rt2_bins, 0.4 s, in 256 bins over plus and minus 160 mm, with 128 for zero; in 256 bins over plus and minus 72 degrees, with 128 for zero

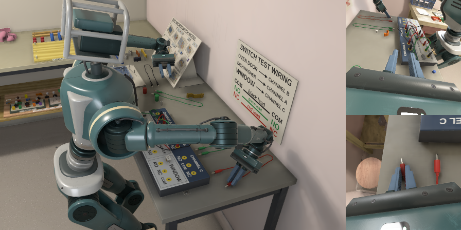R 453 -273 836, -62 -19 -76, -29 96 0, 11. L 401 332 996, -17 -92 -35, -98 18 0, 27. Base. Camera -98 -1016 1750, 31 76 -57, 93 -35 3

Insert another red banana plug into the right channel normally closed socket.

0 122 122 184 163 133 138 254 128 128 128 128 128 128 193 128 128 128
